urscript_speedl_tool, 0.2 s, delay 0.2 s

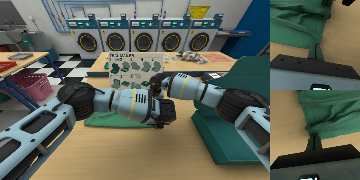R 110 497 385, -7 100 -6, -100 -7 1, 3. L 109 495 257, -5 97 24, 100 5 1, 3. Base. Head 0 42. Camera 514, 0 67 74, 100 0 0

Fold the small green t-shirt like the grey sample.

speedl(in_tool([-0.003, 0.002, -0.021, 0.00, 0.00, 0.00]), a=5) # right
rq_move(255) # right
speedl(in_tool([0.005, -0.003, -0.017, 0.00, 0.00, 0.00]), a=5) # left
rq_move(247) # left
set_base([0.000, 0.000, 0.00])
set_head([0.00, 0.00])
